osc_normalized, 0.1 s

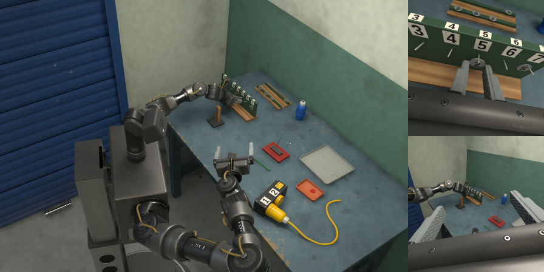R 401 -19 448, 34 94 -7, 90 -30 30, 110. L 637 689 76, 77 29 -57, 36 -93 0, 24. Base. Camera 43 -1031 1531, 17 70 -69, 98 -21 3

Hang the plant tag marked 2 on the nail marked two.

[0.000, 0.000, 0.000, 0.000, 0.000, 0.000, -1.00, -0.035, -0.009, 0.016, 0.000, 0.000, 0.000, 0.63, 0.000, 0.000, 0.000]
